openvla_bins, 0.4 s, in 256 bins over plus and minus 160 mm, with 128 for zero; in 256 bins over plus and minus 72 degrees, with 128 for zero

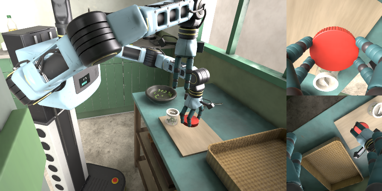R 134 -64 611, -2 87 50, 23 -48 85, 112, tips 19 -66 131, 19 66 131, -19 66 131, -19 -66 131. L 229 113 846, -1 87 50, -73 34 -60, 61, tips 19 38 130, 19 -39 131, -19 -40 131, -19 40 131. Base. Camera 633, 2 -87 -50

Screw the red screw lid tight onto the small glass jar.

128 128 129 128 128 128 255 128 128 128 128 128 128 128 128 128 128 128 128 90 98 178 128 128 128 105 128 128 128 128 128 128 128 128 128 128 128 128 128 128 128
